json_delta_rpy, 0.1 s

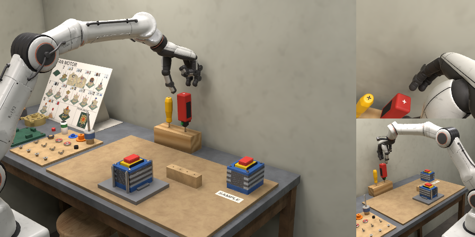R 857 -47 1064, 15 -5 -99, 95 -28 15, 63, tips 21 28 176, 34 105 178, 10 119 178, -14 57 94, -31 55 85. Base. Camera -407 -1050 1496, 73 59 -33, 62 -78 -2

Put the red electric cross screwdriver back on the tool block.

{"arm": {"position": {"x": -10.8, "y": 0.4, "z": 6.8}, "grip": 0.44, "middle": {"middle_x": -0.2, "middle_y": -6.6, "middle_z": 0.9}}}
